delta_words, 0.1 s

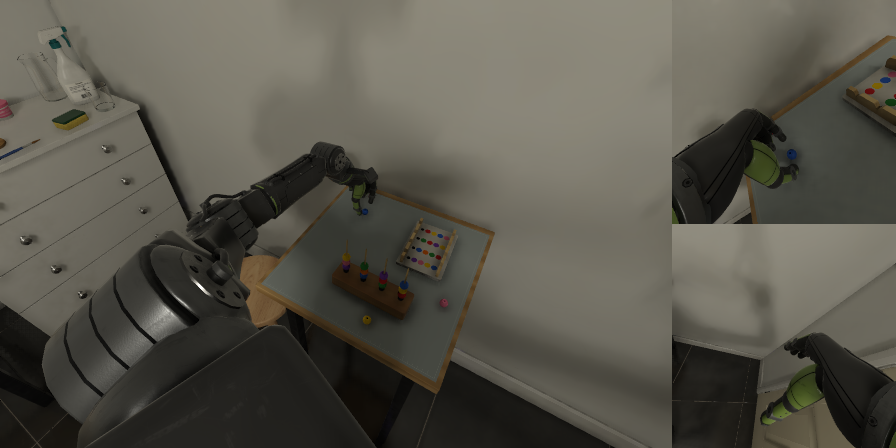R 511 240 -13, 0 100 0, 78 0 62, 96, tips 15 -12 123, 21 106 124, 4 106 125, -13 107 122, -28 104 102. L 80 601 658, 12 99 -10, -60 0 -80, 25, tips 15 -19 124, 15 -75 125, 6 -44 74, -10 -40 66, -21 -39 59. Base. Head 51 46. Camera 635, 0 72 70, 100 0 0

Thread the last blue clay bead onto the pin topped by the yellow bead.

R right 0 tipaway 0 L down 3 tipaway 0 close 2t500497500i500503500m500500500r500500500l500500500 B500500500 E499500
